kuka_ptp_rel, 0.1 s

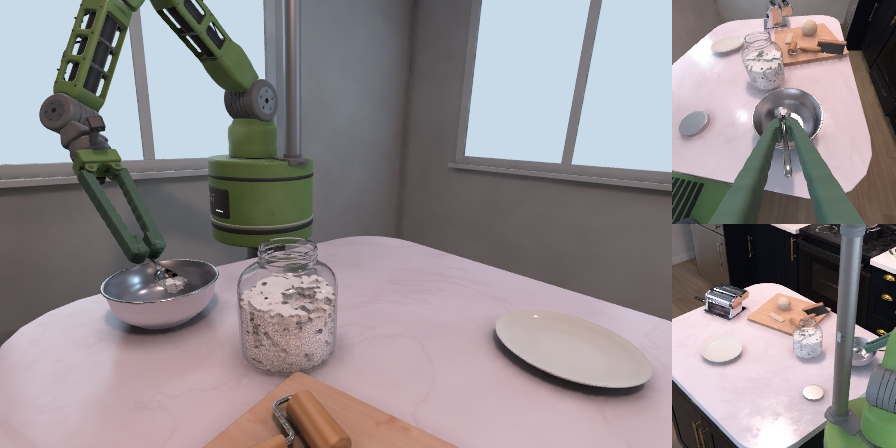R joints -20 45 111 72 49 33, 499 396 108, -18 70 -69, 97 25 0, 6. Torso joints 129. Camera 643 1084 324, -63 -73 -26, -76 65 2

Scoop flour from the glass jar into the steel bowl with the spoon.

PTP_REL {A1 -1.44, A2 -0.46, A3 0.06, A4 -1.62, A5 -2.37, A6 2.67}
GRIP(0.2)
